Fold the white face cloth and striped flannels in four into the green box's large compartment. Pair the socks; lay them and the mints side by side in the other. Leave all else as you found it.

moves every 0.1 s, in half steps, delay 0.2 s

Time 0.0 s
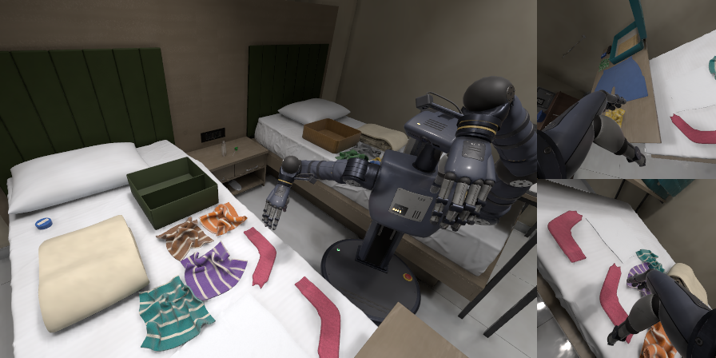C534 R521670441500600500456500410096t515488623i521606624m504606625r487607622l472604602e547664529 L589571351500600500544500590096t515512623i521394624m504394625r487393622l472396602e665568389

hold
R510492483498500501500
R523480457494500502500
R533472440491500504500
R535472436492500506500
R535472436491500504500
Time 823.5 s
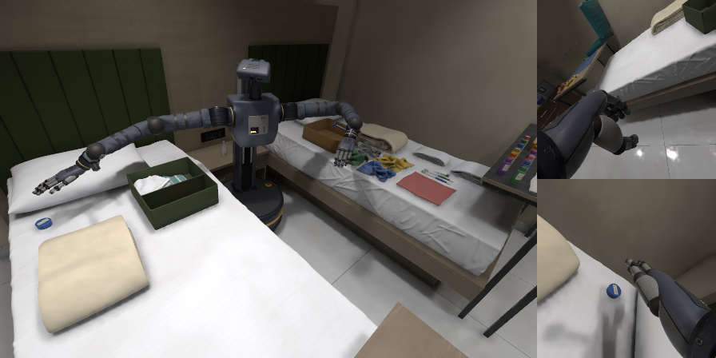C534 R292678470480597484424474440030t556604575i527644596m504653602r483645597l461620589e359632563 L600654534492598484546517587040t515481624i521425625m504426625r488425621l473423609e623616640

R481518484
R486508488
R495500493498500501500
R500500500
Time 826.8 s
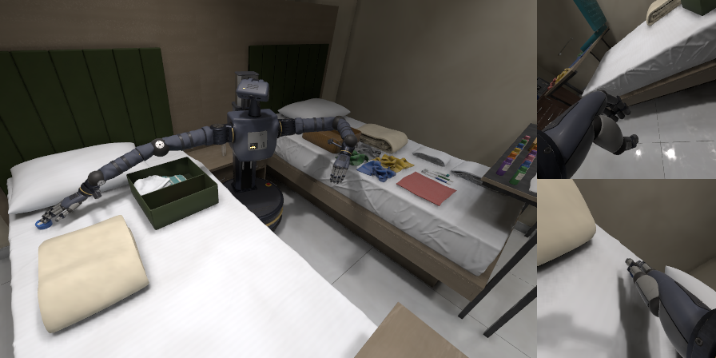C534 R288712466483598487423479439030t556604575i527644596m504653602r483645597l461620589e368654544 L600679534492598484546517587040t515481624i521425625m504426625r488425621l473423609e623641640

R500504500
R502506499500500497500
Rm501500500
R501504502m501499501
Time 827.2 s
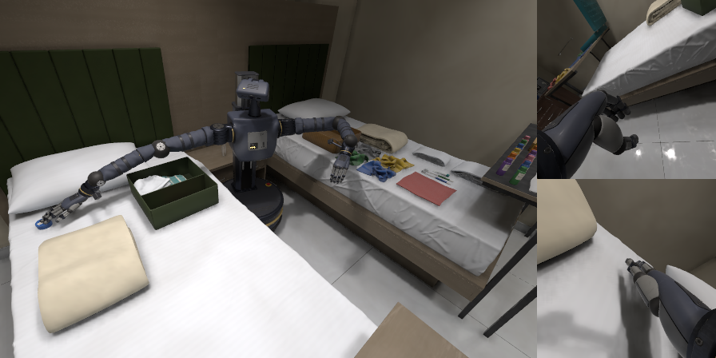C534 R288713466483598488423479439030t556604575i527644596m504654602r483645597l461620589e369655543 L600679534492598484546517587040t515481624i521425625m504426625r488425621l473423609e623641640

hold
hold
R503502500502500499500m501497503
R504504502503500498500
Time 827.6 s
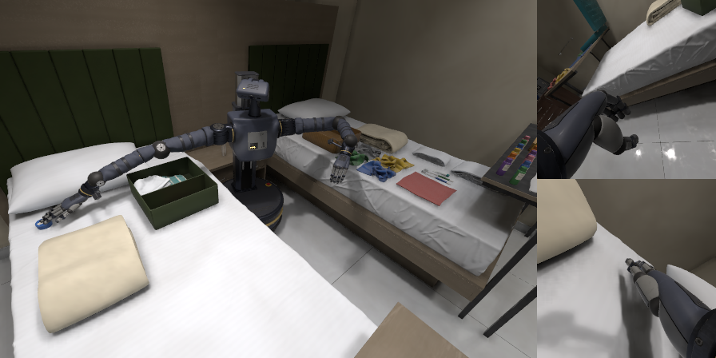C534 R288714466484598487423480439031t556604575i527644596m504655600r483645597l461620589e370656542 L600679534492598484546517587040t515481624i521425625m504426625r488425621l473423609e623641640

R505504507m501497504
R509502509502500496500r499499501
R511502509504500495500i500499501m500496505
R511502509
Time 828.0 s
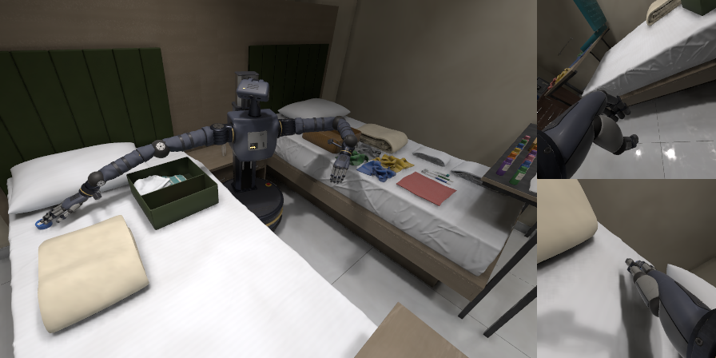C534 R288714466484598488423480439031t556604575i527644596m505656599r483646597l461620589e369655543 L600679534492598485546517587040t515481624i521425625m504426625r488425621l473423609e623641640

R511504509502500496500m500494506
R511504509502500496500l499503497
R511502509m500494507
R512502511504500495500r501499501
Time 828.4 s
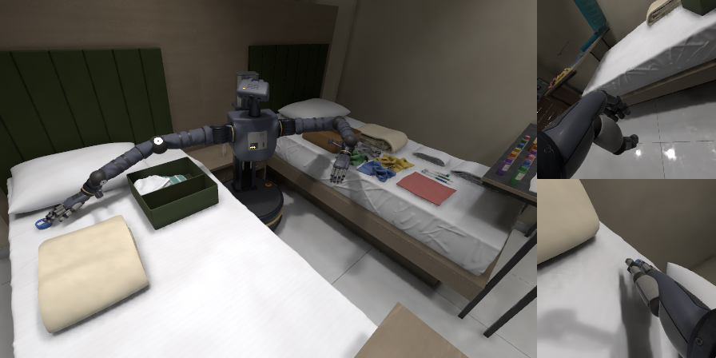C534 R291713468486598489423482439031t556604575i527643597m505656599r482645597l461620589e366652548 L600679534492598484546518587040t515481624i521425625m504426625r488425621l473423609e623641640

R512502511r501500500l500502497
R511502509m500492508
R510502510502500496500m500492509l500500499
R510502510504500495500m500492509
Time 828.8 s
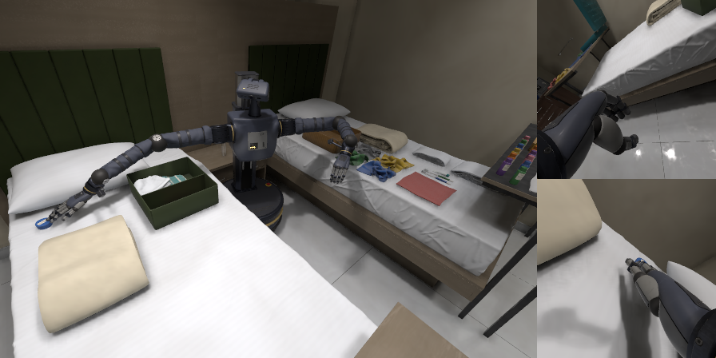C534 R293713469487599490423484439031t556604575i527643597m505656599r482644598l460623585e363653553 L600679534492598484546517587040t515481624i521425625m504426625r488425621l473423609e623641640

R511504512
R511504509m500491509e492500516
R511506512504500495500e493498515
R510506510m500492508e495500511
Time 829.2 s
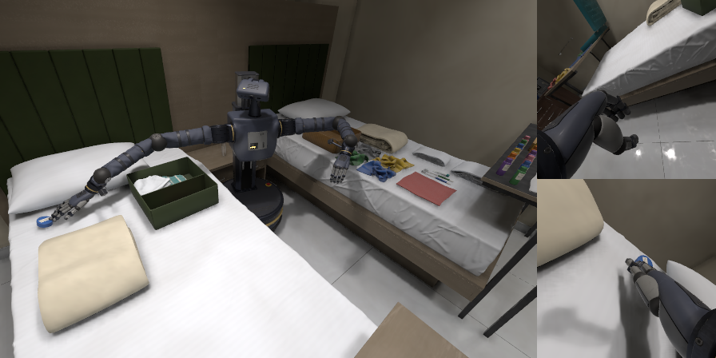C534 R295712471488599491423485439031t556604575i527643597m504655600r483644598l460623585e361654557 L600679534492598484546518587040t515481624i521425625m504426625r488425621l473423609e623641640

R504506509m499493507e496502505
Rm500495506e499500498
hold
hold
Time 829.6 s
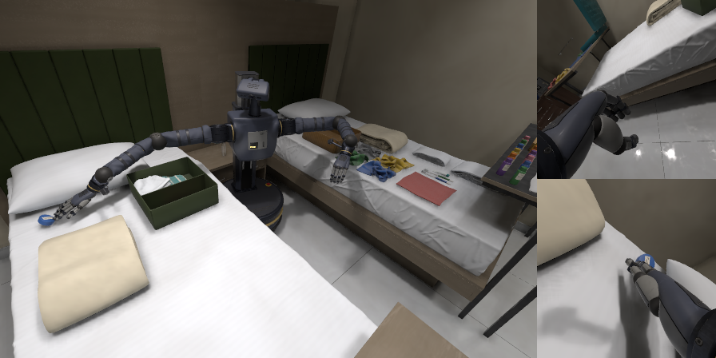C534 R297712472488599491423485438029t556604575i527643597m504651604r483644598l460623585e360654561 L600679534492598484546518587040t515481624i521425625m504426625r488425621l473423609e623640640

R498504501m500498502
Rm500504496
R499496498m500506494
Rm500505494
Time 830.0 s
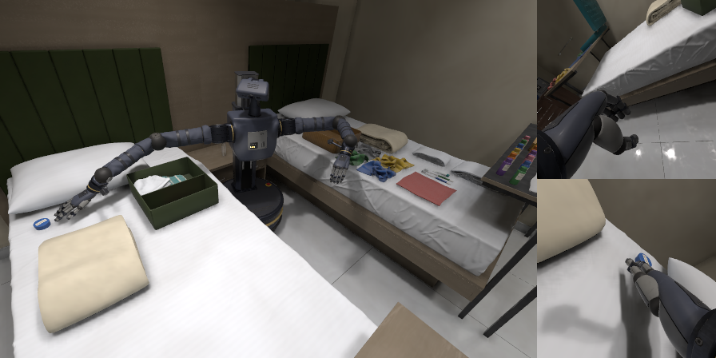C534 R296713472490599492422487438027t556604575i527643597m504647609r483644598l460623585e360654560 L600679533492598485546517587040t515481624i521425625m504426625r488425621l473423609e623640640

R496498498
hold
R497498500498500501500
R497498500
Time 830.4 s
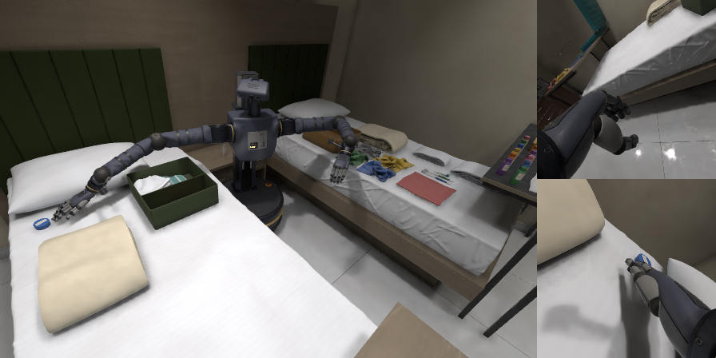C534 R296712472490599492422487438030t556604575i527643597m504653602r483644598l460623585e360653559 L600679534492598484546517587040t515481624i521425625m504426625r488425621l473423609e623640640

R496498498
hold
R498500497500500503500
R498498497
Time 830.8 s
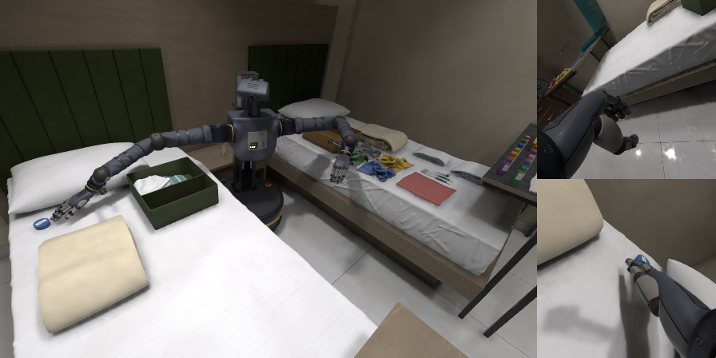C534 R295712472490599491422487438030t556604575i527643597m504653602r483644598l460623585e361653558 L600679534492598484546517587040t515481624i521425625m504426625r488425621l473423609e623640640

R498498497
R498498497
R496500498
R496500498498500501500
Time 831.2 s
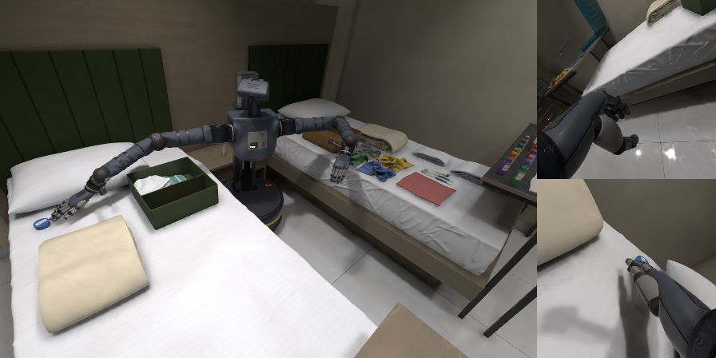C534 R295712471488599491423485438030t556604575i527643597m504653602r483644598l460623585e361653558 L600679534492598484546517587040t515481624i521425625m504426625r488425621l473423609e623640640

hold
R497500500
R496500498
R496498498498500501500
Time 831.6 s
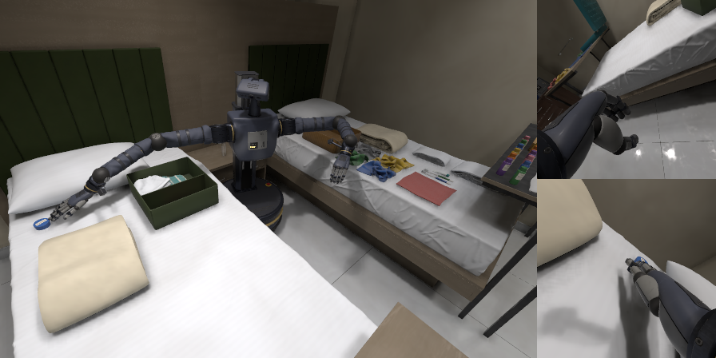C534 R294712471488599490423485439030t556604575i527643597m504653602r483644598l460623585e361653557 L600679534492598484546517587040t515481624i521425625m504426625r488425621l473423609e623640640

R497496495
R494496495498502504500
R494496495
R492496496498500504500
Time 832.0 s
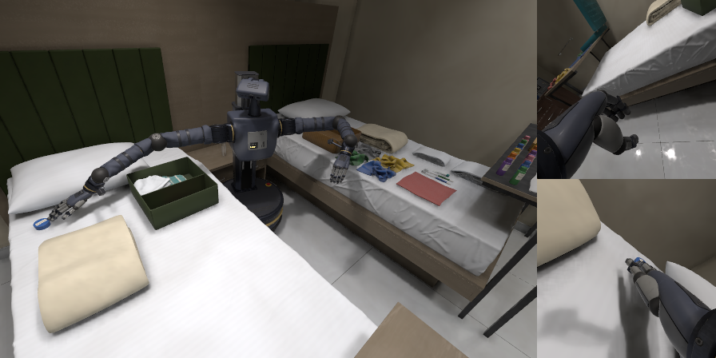C534 R293711470487599490423484439030t556604575i527643597m504653602r483644598l460623585e362652555 L600679534492598484546517587040t515481624i521425625m504426625r488425621l473423609e623640640

R492496496
R494496495498500501500
R491496491497500502500
R489494491496500505500
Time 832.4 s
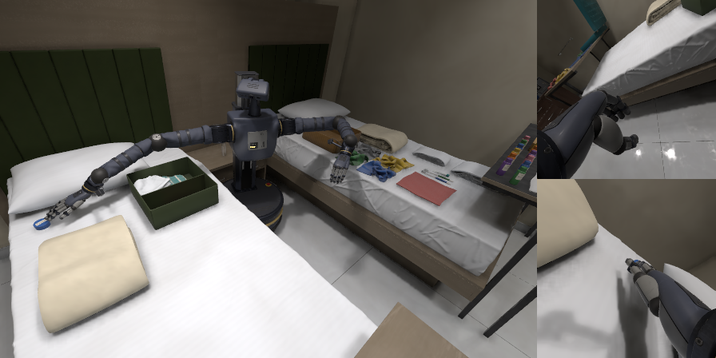C534 R291711469485598489423481439030t556604575i527643597m504653602r483644598l460623585e363652554 L600679534492598484546517587040t515481624i521425625m504426625r488425621l473423609e623640640

R487494492496500505500
R490494490
R494496495500500503500
hold
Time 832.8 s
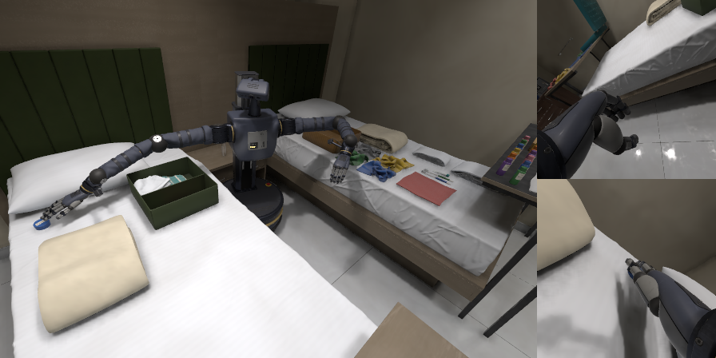C534 R289709467482597486423477440030t556604575i527643597m504653602r483644598l460623585e365652550 L600679534492598484546517587040t515481624i521425625m504426625r488425621l473423609e623640640

hold
hold
Rm500492508
Rm500489510
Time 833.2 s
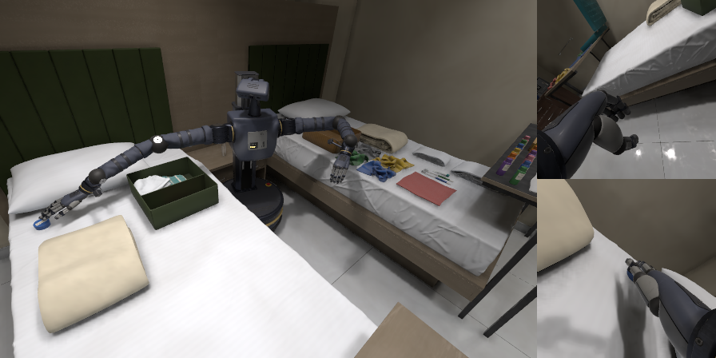C534 R288709466481597486424477440030t556604575i527643597m504653602r483644598l460623585e366652548 L600679534492598484546517587040t515481624i521425625m504426625r488425621l473423609e623640640

hold
hold
hold
hold
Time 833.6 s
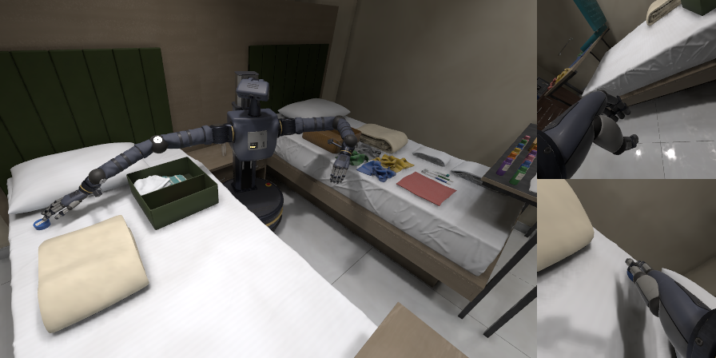C534 R288709466481597486424477440025t556604575i527643597m504643611r483644598l460623585e366652548 L600679534492598485546517587040t515481624i521425625m504426625r488425621l473423609e623640640

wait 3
R496502498497500502500
R492504496495500503500
R491504494496500505500
R491504491496500505500
R491504491495500506500
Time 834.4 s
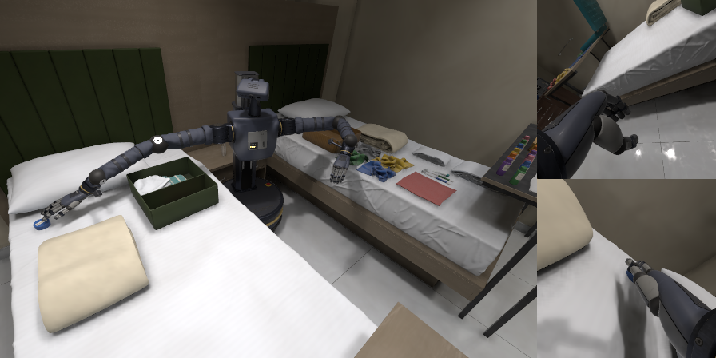C534 R288709466480597485424475440024t556604575i527643597m504642612r483644598l460623585e366652548 L600679534492598484546517587040t515481624i521425625m504426625r488425621l473423609e623640640

R493506493495500506500
R493506493496500505500
R492504496498500504500
R496504498
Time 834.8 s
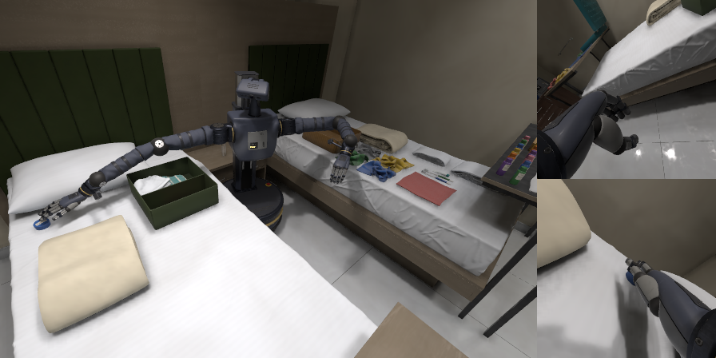C534 R285711464476595481425469441024t556604575i527643597m504642612r483644598l460623585e368654545 L600679534492598484546517587040t515481624i521425625m504426625r488425621l473423609e623640640

R500504500
R500504500
R501504502502500499500
R501504502
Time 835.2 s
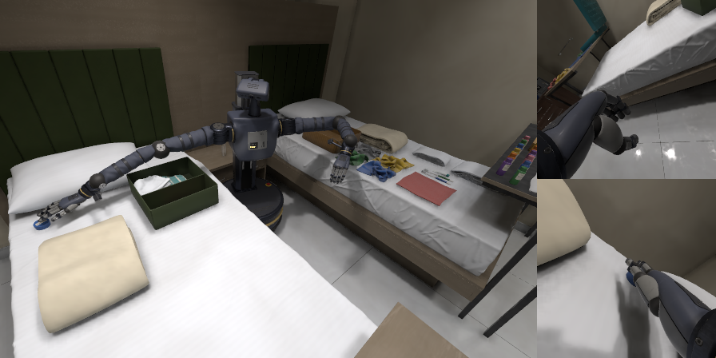C534 R285712463474595480426467441024t556604575i527643597m504642612r483644598l460623585e369656543 L600679534492598484546517587040t515481624i521425625m504426625r488425621l473423609e623640640

R501504502500500497500
R503504500
R503504500502500499500
R504504502503500498500m500499502
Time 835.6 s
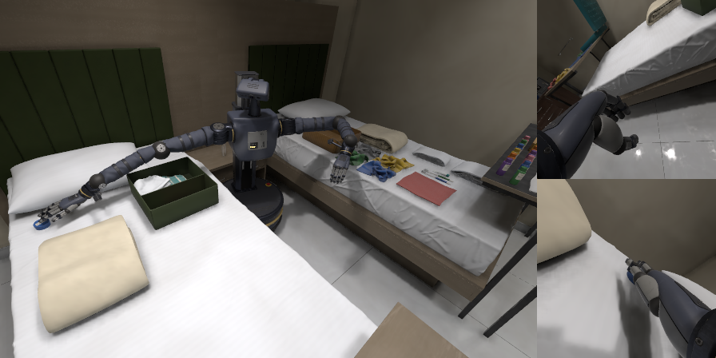C534 R285713464475595481425469441025t556604575i527643597m504643611r483644598l460623585e370657542 L600679534492598484546517587040t515481624i521425625m504426625r488425621l473423609e623640640

R504506502m500498503
R504506502502500496500m500495505
R502508503m500492506
R505508504504500495500m500493505
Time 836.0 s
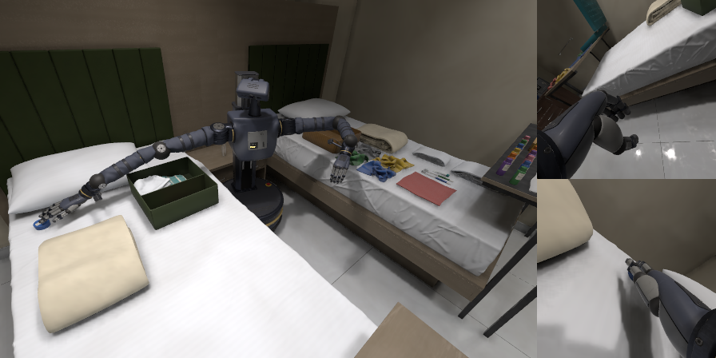C534 R285713464476595482425470441026t556604575i527643597m504645610r483644598l460623585e370657542 L600679534492598484546517587040t515481624i521425625m504426625r488425621l473423609e623640640

R505510504m500494504
Rm500492506
Rm499489508
Rm499486510
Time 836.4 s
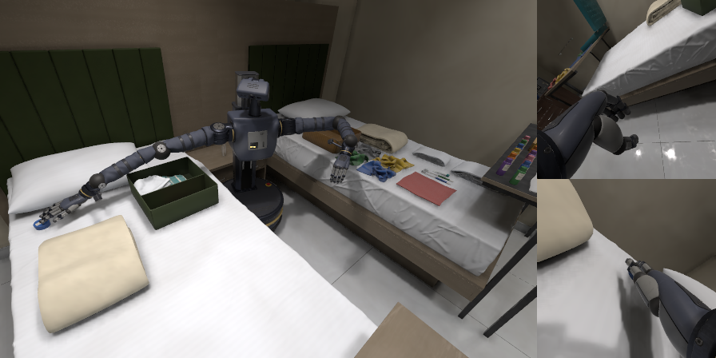C534 R286713464477596482425471441027t556604575i527643597m504647608r483644598l460623585e370658542 L600679534492598484546518587040t515481624i521425625m504426625r488425621l473423609e623640640

Rm499484511
Rm499484511
R508510504504500495500m498485511
R509510506
R510512507m499486510
R510512507
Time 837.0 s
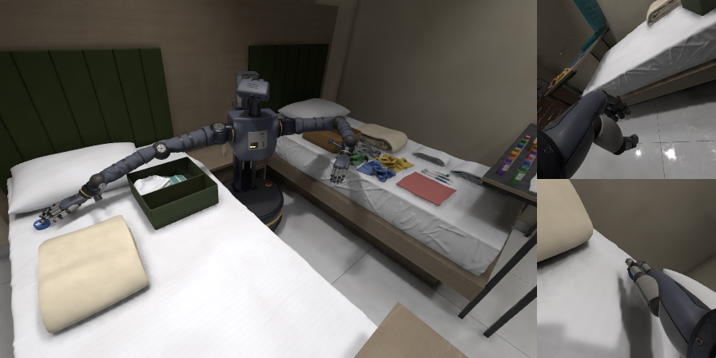C534 R286713464477596482425471441026t556604575i527643597m504645609r483644598l460623585e370657543 L600679534492598484546518587040t515481624i521425625m504426625r488425621l473423609e623640640

R511510509m501486511
R511510509m502485511
R510512507m503485511
R509512509m503484511
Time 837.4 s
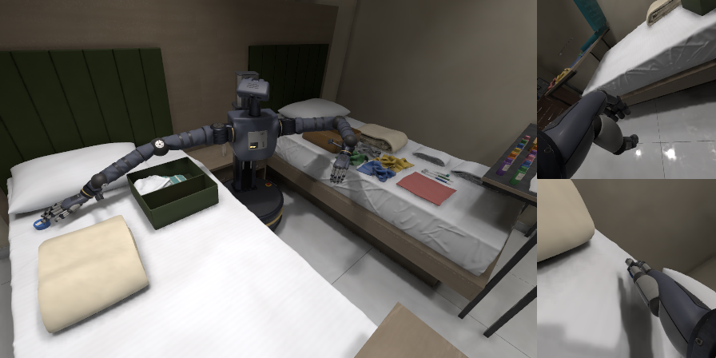C534 R287713465477596482425471441026t556604575i527643597m503645609r483644598l460623585e367654546 L600679534492598484546518587040t515481624i521425625m504426625r488425621l473423609e623640640

R511510509505500494500m503484511
R511510509
Rm501484511
Rm499484511
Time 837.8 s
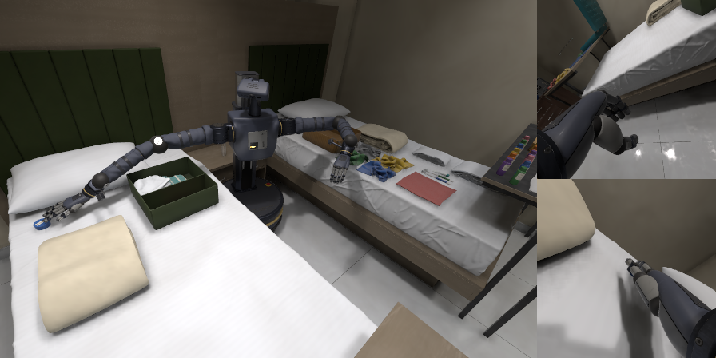C534 R288713466477596482425471441026t556604575i527643597m505646609r483644598l460623585e365653549 L600679534492598484546518587040t515481624i521425625m504426625r488425621l473423609e623640640

Rm497484511
Rm496484511
Rm496484511
R502508503502500496500
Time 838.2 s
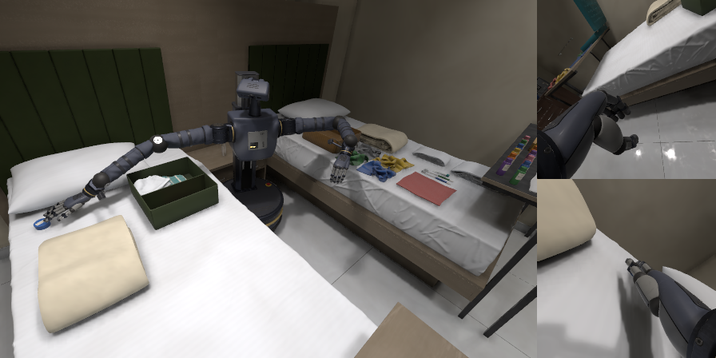C534 R288713466477596482425471441026t556604575i527643597m504646609r483644598l460623585e365653550 L600679534492598484546518587040t515481624i521425625m504426625r488425621l473423609e623640640

R498504501502500499500m498484511
R496502501500502500500m500485511
R497500500500502500500m502486510
R497498500500502500500m504488509
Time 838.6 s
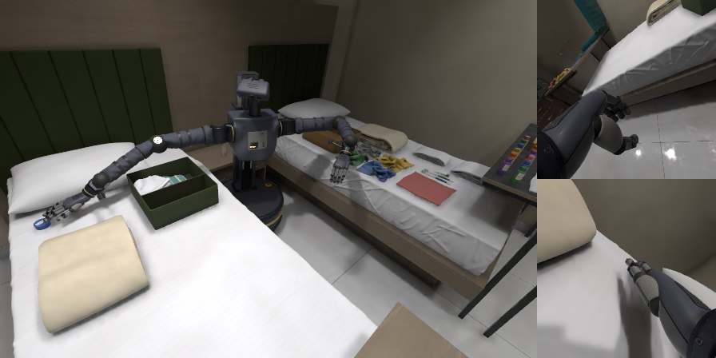C534 R288713466476595481426470440024t556604575i527643597m502642612r483644598l460623585e365653550 L600679534492598484546518587040t515481624i521425625m504426625r488425621l473423609e623640640

R494498499500500500500m504492506
R494496502500500500500m504497503
R492492506500502500500m502503498
R489490508m499510492
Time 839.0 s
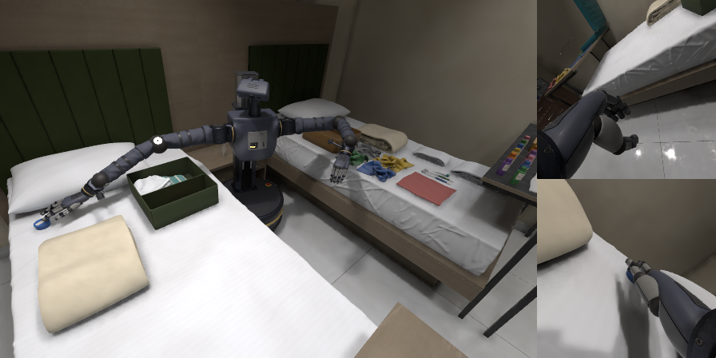C534 R286711465474595480426467441021t556604575i527643597m506636617r483644598l460623585e365653549 L600679534492598484546518587040t515481624i521425625m504426625r488425621l473423609e623640640

R489488508500502500500m497510491
R487488506m497504496
R486488508498502501500m498499501
R487492509
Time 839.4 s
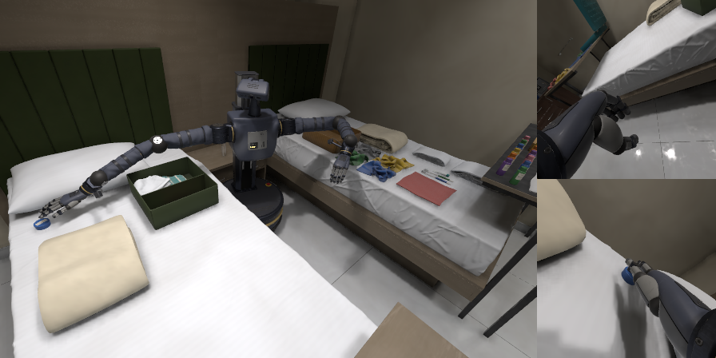C534 R284709467474594480425467442026t556604575i527643597m505645610r483644598l460623585e365652550 L600679534492598485546517587040t515481624i521425625m504426625r488425621l473423609e623640640

R485494513500502500500
R484496516500502500500
R488496514500502500500
R491498509
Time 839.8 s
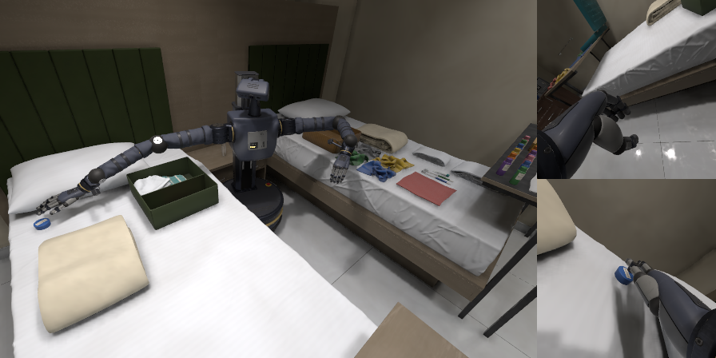C534 R281707469473594480425467443025t556604575i527643597m504643612r483644598l460623585e365653550 L600679534492598484546517587040t515481624i521425625m504426625r488425621l473423609e623640640

hold
R500500500
hold
hold
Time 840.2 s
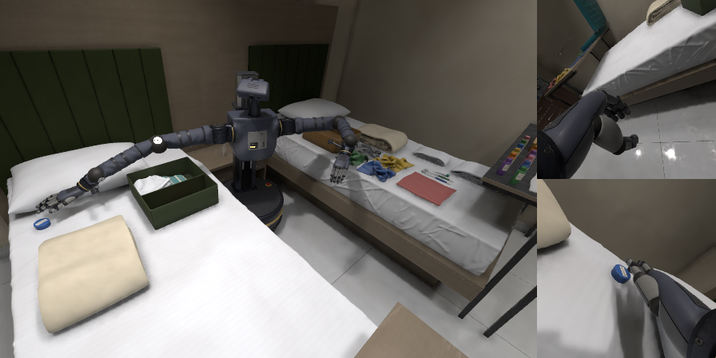C534 R279707470473594480424467444025t556604575i527643597m504643612r483644598l460623585e365653550 L600679534492598484546517587040t515481624i521425625m504426625r488425621l473423609e623640640

B501500500
B507500500
B516500500
B520500500
B513500500
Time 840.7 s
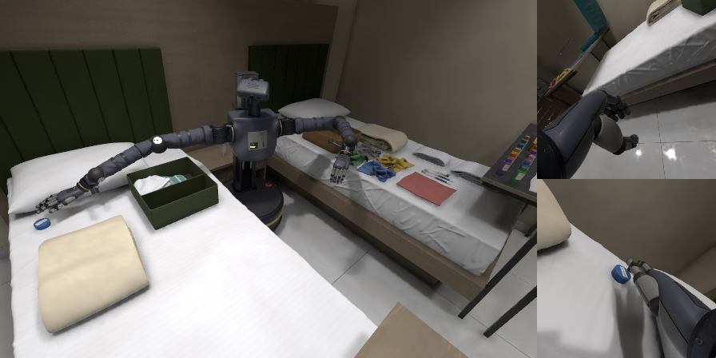C534 R280707470473594480424467444025t556604575i527643597m504643612r483644598l460623585e365653549 L600679533492598484546518587040t515481624i521425625m504426625r488425621l473423609e623640639

hold
hold
hold
hold
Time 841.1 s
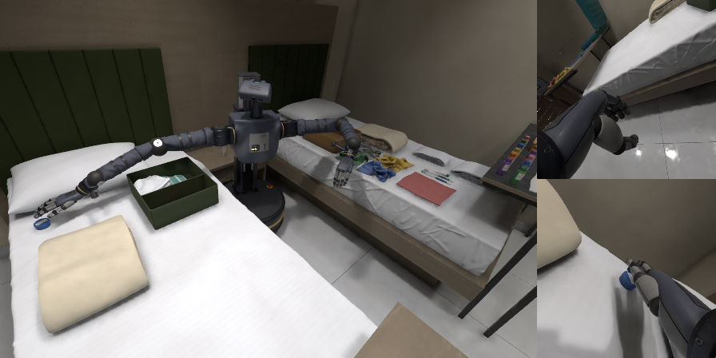C534 R282707464473594480424467444025t556604575i527643597m504643612r483644598l460623585e367653544 L603679527492598485546517587040t515481624i521425625m504426625r488425621l473423609e625640633

hold
hold
R495504506
R488508514
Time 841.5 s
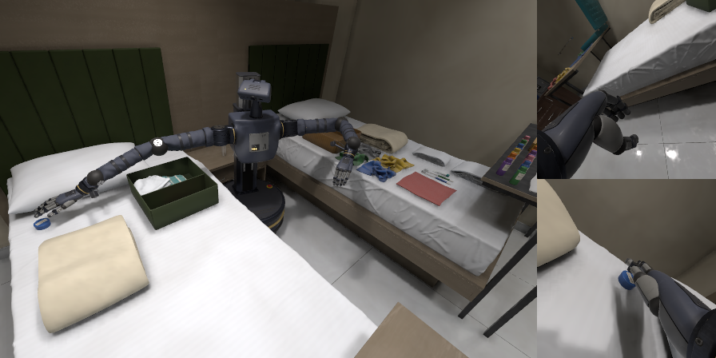C534 R282707464473594480424467444025t556604575i527643597m504643612r483644598l460623585e367653544 L602679528492598485546517587040t515481624i521425625m504426625r488425621l473423609e625640634

R485508518502502499500
R486508515
R486508515500502497500
R486508515
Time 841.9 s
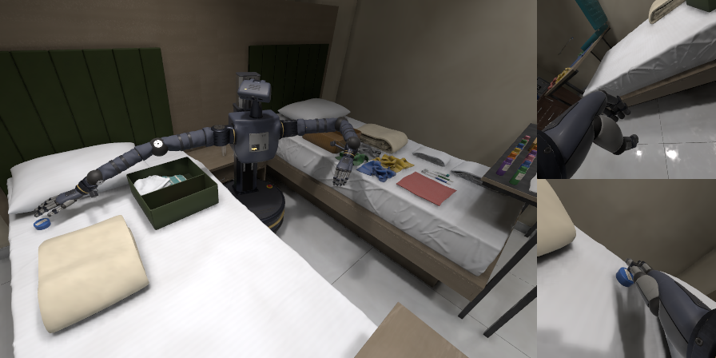C534 R280708467473594481424467444025t556604575i527643597m504643612r483644598l460623585e367654544 L602679528492598484546517587040t515481624i521425625m504426625r488425621l473423609e625640634

R493510510
R501512504
R502512503502500499500
R502512503
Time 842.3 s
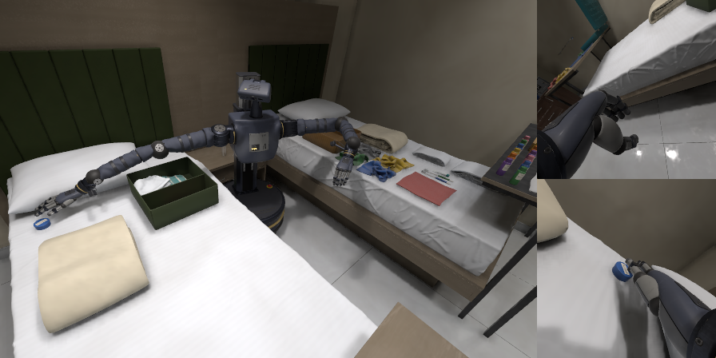C534 R277711470474595481423468445025t556604575i527643597m504643612r483644598l460623585e369656542 L602679528492598484546517587040t515481624i521425625m504426625r488425621l473423609e625640634

R504514502502500499500
R504512502
R503506500
R502500496
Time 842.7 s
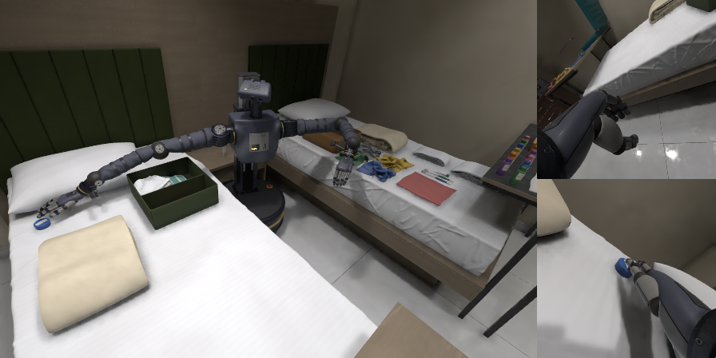C534 R278713470475595482423469445025t556604575i527643597m504643612r483644598l460623585e369657542 L602679528492598485546517587040t515481624i521425625m504426625r488425621l473423609e625640634

R504500495
R504500495
hold
hold
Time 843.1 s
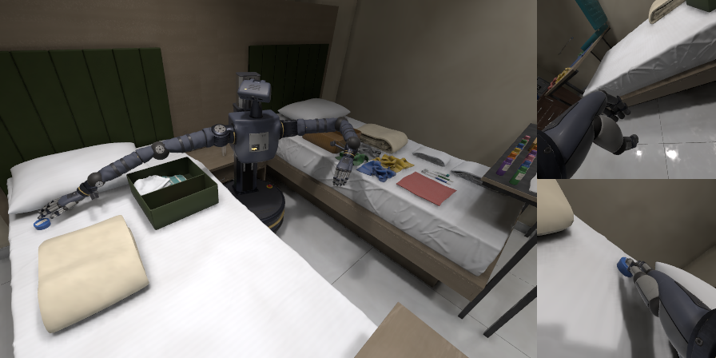C534 R279714470475595482423469445025t556604575i527643597m504643612r483644598l460623585e369657542 L602679528492598485546517587040t515481624i521425625m504426625r488425621l473423609e625640634

hold
R502500499500498497500
R503500498
R503502498
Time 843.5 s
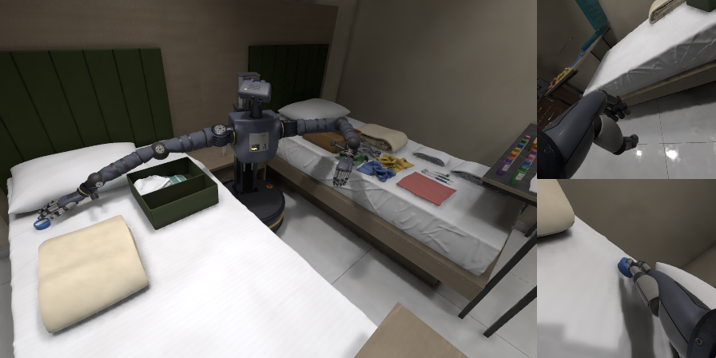C534 R279714469475595482423470444025t556604575i527643597m504643612r483644598l460623585e369657542 L602679528492598484546517587040t515481624i521425625m504426625r488425621l473423609e625640634

R505502497
R505500497
R506498498
R507500500500498500500
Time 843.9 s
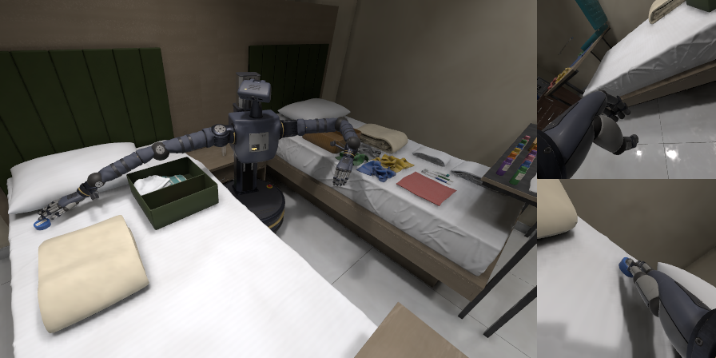C534 R280715469476596482423470444025t556604575i527643597m504643612r483644598l460623585e369658541 L602679528492598484546517587040t515481624i521425625m504426625r488425621l473423609e625640634

R507500500
R507500500
R507500500
R507500500
